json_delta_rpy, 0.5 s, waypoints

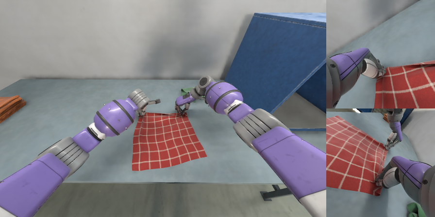R 618 -109 823, 0 0 -100, 8 100 0, 0, tips 15 40 125, 21 50 125, 5 49 126, -13 47 122. L 614 121 822, 0 -1 -100, -93 -36 0, 0, tips 15 -46 124, 24 -48 125, 4 -50 127, -13 -47 122. Base. Head 0 45. Camera 171 0 1306, 71 0 -71, 0 -100 0

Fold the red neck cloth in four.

{"right": {"position": {"x": 1.0, "y": -3.2, "z": -2.0}, "rotation": {"roll": -0.5, "pitch": 0.0, "yaw": -0.5}, "grip": 0.45, "thumb": {"thumb_x": 0.3, "thumb_y": -22.5, "thumb_z": -1.0}, "index": {"index_x": -0.8, "index_y": 28.4, "index_z": -1.2}, "middle": {"middle_x": -0.8, "middle_y": 26.0, "middle_z": -1.2}, "ring": {"ring_x": 0.1, "ring_y": 23.3, "ring_z": -0.2}}, "left": {"position": {"x": 2.4, "y": 4.2, "z": -0.5}, "rotation": {"roll": 0.7, "pitch": -0.4, "yaw": 0.2}, "grip": 0.43, "thumb": {"thumb_x": -0.1, "thumb_y": 28.7, "thumb_z": 1.0}, "index": {"index_x": -3.2, "index_y": -27.5, "index_z": 0.6}, "middle": {"middle_x": -0.2, "middle_y": -25.5, "middle_z": -2.2}, "ring": {"ring_x": 0.9, "ring_y": -23.2, "ring_z": -0.2}}, "base": {"forward": -0.1, "left": 0.0, "turn_left": 0.0}}
